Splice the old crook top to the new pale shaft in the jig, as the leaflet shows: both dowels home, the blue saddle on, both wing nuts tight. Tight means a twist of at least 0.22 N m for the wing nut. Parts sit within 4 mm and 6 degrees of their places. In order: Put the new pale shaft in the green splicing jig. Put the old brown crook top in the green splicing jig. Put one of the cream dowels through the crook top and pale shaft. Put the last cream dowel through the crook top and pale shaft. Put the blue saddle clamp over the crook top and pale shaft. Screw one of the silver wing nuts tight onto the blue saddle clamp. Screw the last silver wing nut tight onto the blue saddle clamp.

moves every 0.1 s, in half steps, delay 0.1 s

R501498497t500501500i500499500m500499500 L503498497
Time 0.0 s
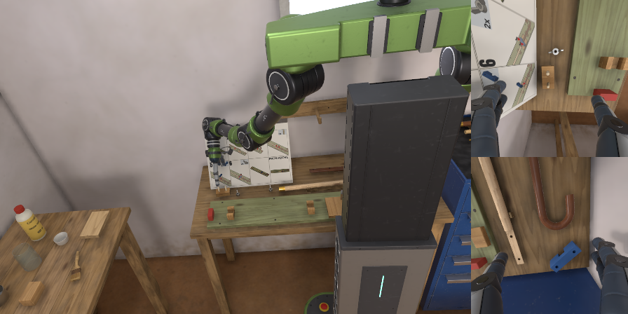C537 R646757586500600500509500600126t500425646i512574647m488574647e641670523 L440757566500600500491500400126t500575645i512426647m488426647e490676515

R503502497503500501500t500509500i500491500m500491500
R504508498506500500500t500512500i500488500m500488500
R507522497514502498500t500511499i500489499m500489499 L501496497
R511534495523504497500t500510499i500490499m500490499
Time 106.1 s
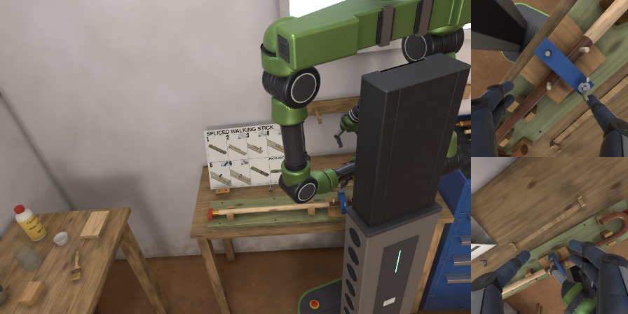C537 R590734557500600500588500453060t500461645i512538647m488538647e637693470 L588770518500600500445500583112t500567645i512437647m488438647e522697465

L491500432
L459500448t500497501
L439500469t500496501
L434500504
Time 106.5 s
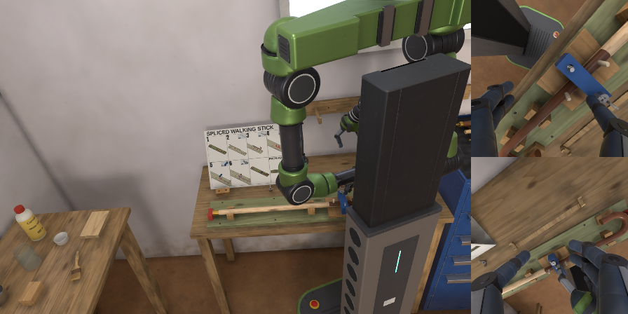C537 R590734557500600500588500453060t500461645i512538647m488538647e637693470 L587770509500600501445499584111t500565645i512437647m488438647e519697463

L444500532t500499500
L471500551
L501500554
L522500543t500503500
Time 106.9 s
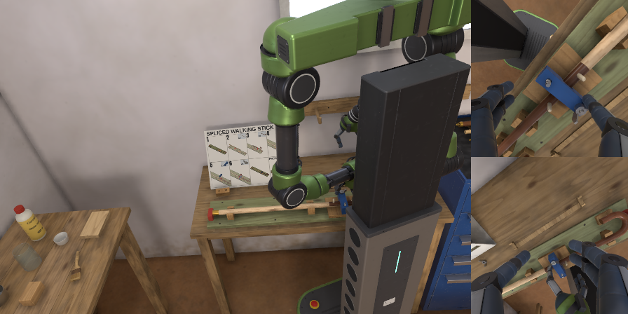C537 R590734556500600500588500453060t500461645i512538647m488538647e637693470 L578770513500600500445500583106t500561646i512437647m488438647e513697460

L529500529
L523498514t500504499
hold
Lt500502499
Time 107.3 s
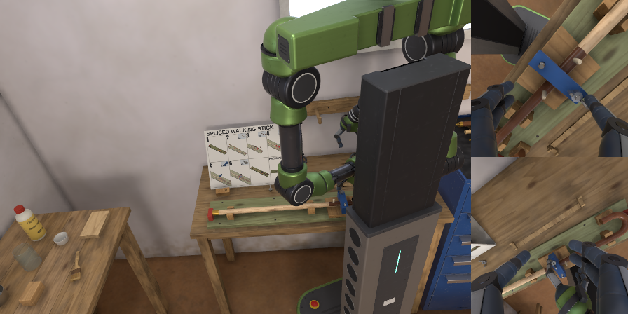C537 R590734557500600500588500453060t500461645i512538647m488538647e637693470 L582770518500600500445500583110t500565646i512437647m488438647e518697462

hold
hold
Lt500499500
L504500498
L506502500
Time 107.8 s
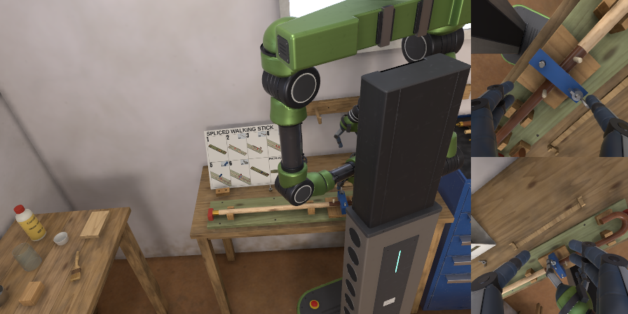C537 R590734557500600500588500453060t500461645i512538647m488538647e637693470 L582770519500600500445500583111t500566645i512437647m488438647e519697463

L511500500t500498501
L513500499
L514500496t500497501
L516500496
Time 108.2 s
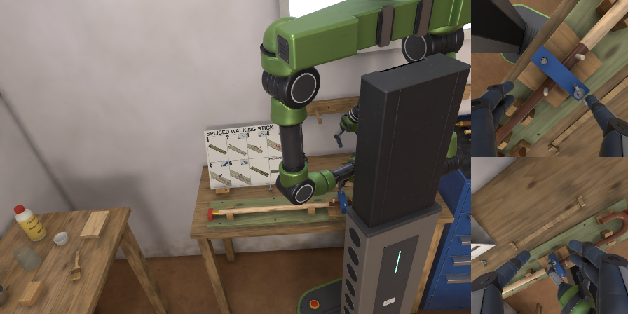C537 R590734556500600500588500453060t500461645i512538647m488538647e637693470 L584770519500600500444500583111t500566645i512437647m488438647e520697463

L515500494
L514500492
L514500492t500496501
L515500489
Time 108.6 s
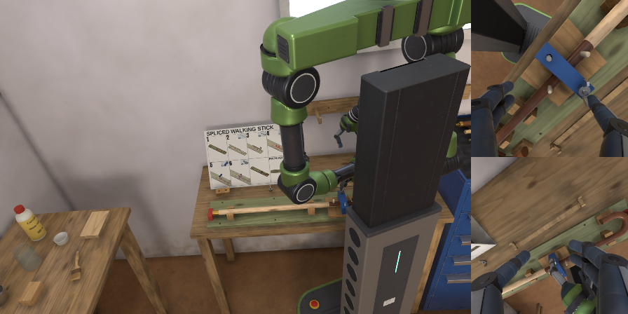C537 R590734557500600500588500453060t500461645i512538647m488538647e637693470 L586770518500600500444499583112t500567645i512437647m488438647e521697464

L514500488
L514498486t500493502
L513498484t500491502
L513498484t500489503
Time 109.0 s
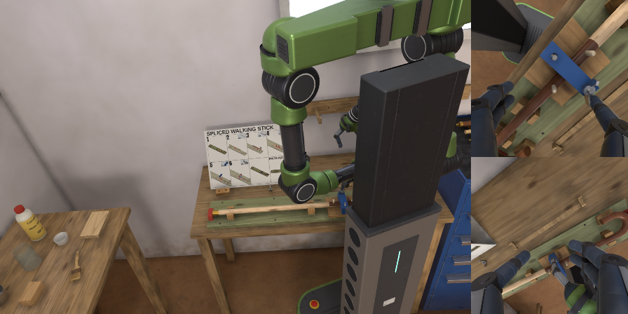C537 R590734557500600500588500453060t500461645i512538647m488538647e637693470 L587770517500600500444499583115t500570644i512437647m488438647e522697464

L511500480t500487503
L509498479t500485504
L508498477t500483504
L505498476t500480504
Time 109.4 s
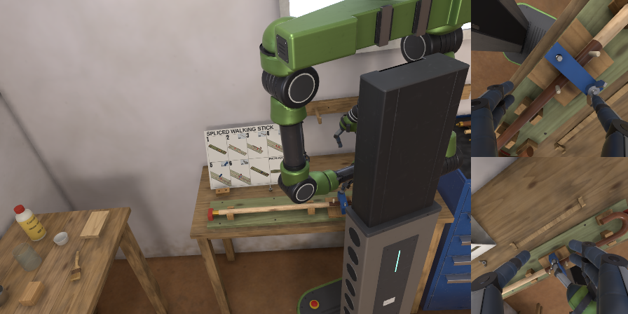C537 R590734557500600500588500453060t500461645i512538647m488538647e637693470 L588770515500600500444500583118t500573643i512437647m488438647e522697464

L504500474t500478505
L502500473t500475505
L500498496t500472506
Lt500470506
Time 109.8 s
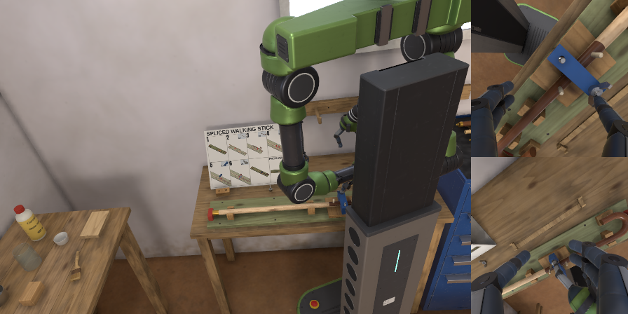C537 R590734557500600499588500453060t500461645i512538647m488538647e637693469 L588770514500600500446500584121t500575642i512437647m488438647e521697464

Lt500468506
Lt500470504
Lt500470504
Lt500469504
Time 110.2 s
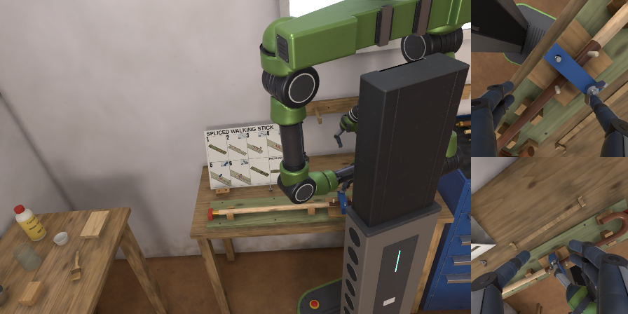C537 R590734557500600500588500453060t500461645i512538647m488538647e638693469 L588770515500600500445500584114t500569644i512437647m488438647e521697464

L505500487t500469504
L504500488
L502500490t500469503
L500496494t500469503
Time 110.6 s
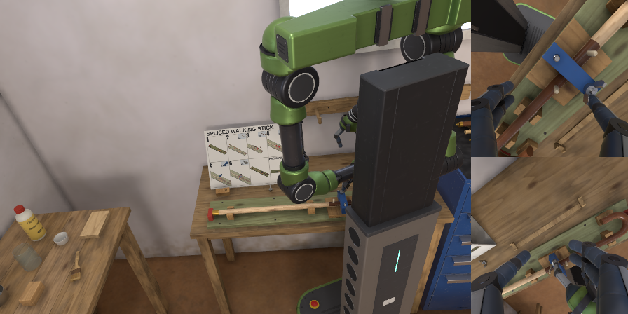C537 R590734557500600500588500453060t500461645i512538647m488538647e637693469 L587770516500600500445500584112t500566645i512437647m488438647e521697464

L497490499
L494478500t500471502
L488464503500496500500t500484502i500503500m500502500
L476452506503492501500t500499500i500511500m500510500
